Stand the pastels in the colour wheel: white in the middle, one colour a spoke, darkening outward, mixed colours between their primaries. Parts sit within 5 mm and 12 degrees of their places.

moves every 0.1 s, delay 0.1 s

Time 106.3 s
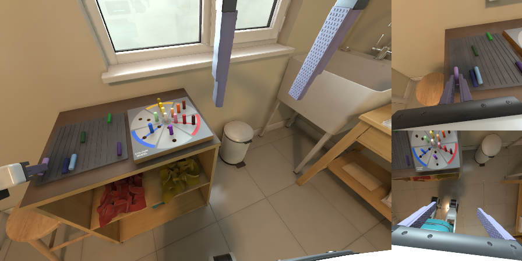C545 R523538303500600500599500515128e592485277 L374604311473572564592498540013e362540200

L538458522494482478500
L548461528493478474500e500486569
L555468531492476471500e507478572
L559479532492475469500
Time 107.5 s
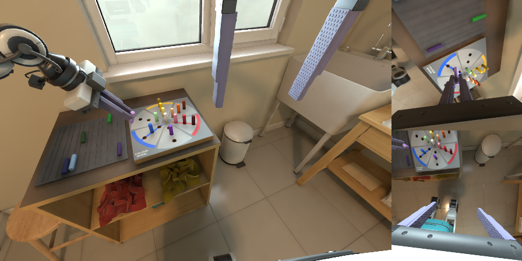C545 R523538303500600500599500515128e592485277 L444582348536586535474473593013e377535264

L547522525495480476500
L534527518497485482500
L520528511499490488500
L508522505500495494500
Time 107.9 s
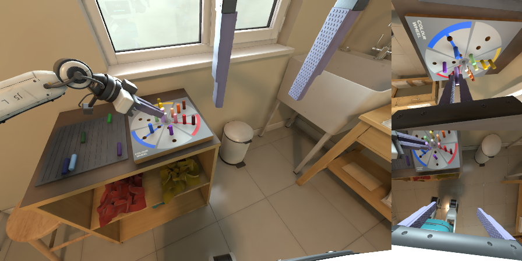C545 R523538303500600500599500515128e592485276 L466592359555573542441498581013e383547271

L502515501
hold
L499503500
hold
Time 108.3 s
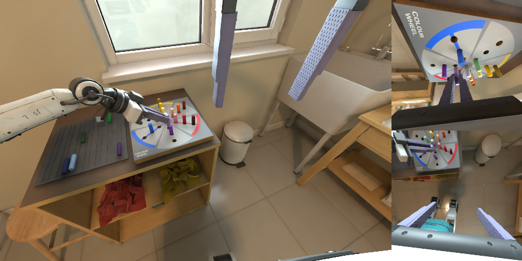C545 R523538303500600500599500515128e592485277 L467598360556571543439500579013e384549271

hold
L500502499
L500505499
L500510499
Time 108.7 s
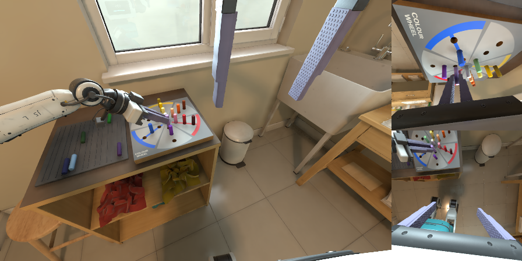C545 R523538303500600500599500515128e592485277 L467598360556571543439500579013e384550271

L500513500
L500512500
L500509500500500500511
L500504500
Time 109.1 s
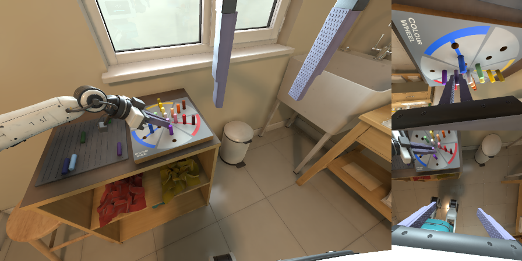C545 R523538303500600500599500515128e592485277 L467603360556571543439500579013e384552271

hold
hold
hold
hold
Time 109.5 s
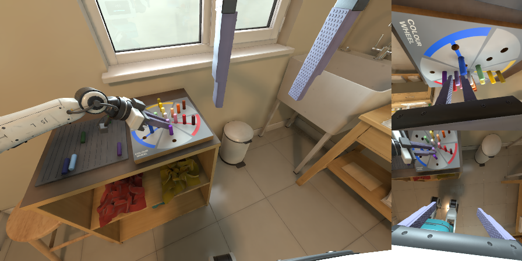C545 R523538303500600500599500515128e592485277 L467604360556571543439500579024e384552271

L500499500
L498494498
L493487495500501501500
L483478489502505506500
